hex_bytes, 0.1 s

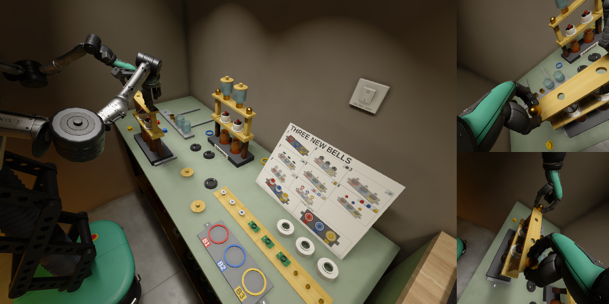R -303 394 774, 0 100 -1, -43 1 90, 23, tips 15 26 124, 24 63 125, 6 65 125, -10 40 66, -21 39 59. L -440 392 958, 0 100 1, -79 0 -61, 21, tips 16 -28 124, 24 -64 125, 6 -64 125, -10 -40 66, -21 -39 59. Base. Camera 1443, 3 62 78, 100 -4 0

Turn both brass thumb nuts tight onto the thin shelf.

8017F97FA80F7F6A94C588008008008017E87F38008008008008008008008008007FE7F87FE8157FFA79F31800800800800800800800800800800800800800800800800800800
